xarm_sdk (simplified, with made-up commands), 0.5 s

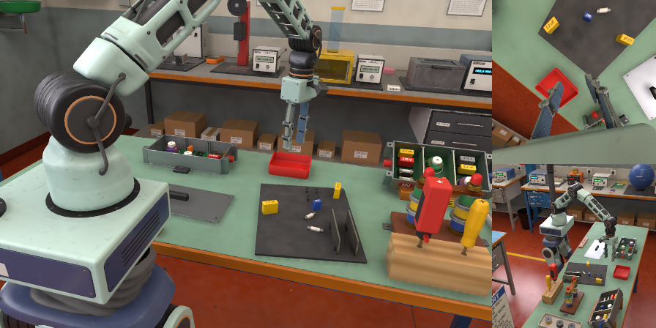R 553 -281 150, 0 1 -100, -90 44 1, 54. Base. Camera -426 -371 555, 87 20 -45, 24 -97 3
arm.set_servo_cartesian([553.4, -281.2, 149.6, 179.7, 0.4, -116.2])
arm.set_gripper_position(332)
base.move(0.0, 0.0, 0.0)

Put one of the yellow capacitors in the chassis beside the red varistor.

arm.set_servo_cartesian([522.7, -395.1, 145.0, 179.9, 0.1, -96.4])
base.move(-0.2, -0.2, 0.0)
